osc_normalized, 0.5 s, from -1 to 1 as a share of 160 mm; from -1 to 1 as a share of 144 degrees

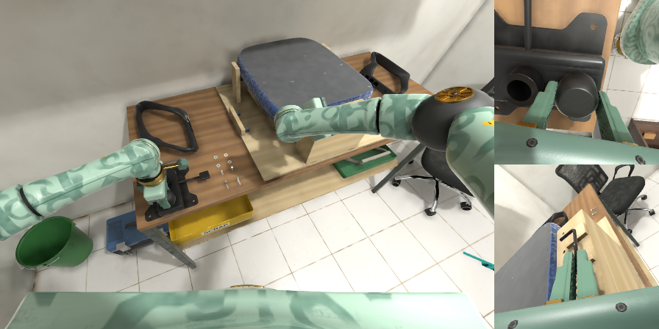R 598 -279 1023, 48 -82 -30, -81 -29 -51, 4. L 405 258 860, 1 4 -100, -97 -24 -2, 47. Base. Head 0 54. Camera 115 1 1446, 58 0 -81, 0 -100 0

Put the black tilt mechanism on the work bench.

[0.000, 0.000, 0.000, 0.000, 0.000, 0.000, 1.00, 0.000, -0.003, -0.025, -0.002, 0.008, 0.000, -0.13, 0.000, 0.000, 0.000, 0.000, 0.000]
